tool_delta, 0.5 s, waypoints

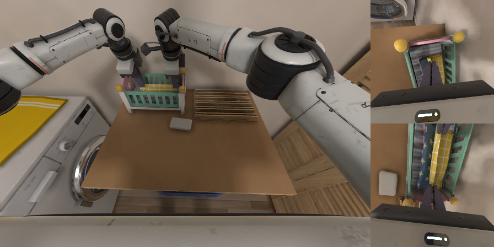R -45 348 507, 0 94 33, 2 -33 94, 6. L -207 347 512, 1 94 33, 3 -33 94, 2. Base. Head 0 52. Camera 465, 0 79 62, 100 0 0

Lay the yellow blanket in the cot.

R500473501509500500501 L500473501510500500498
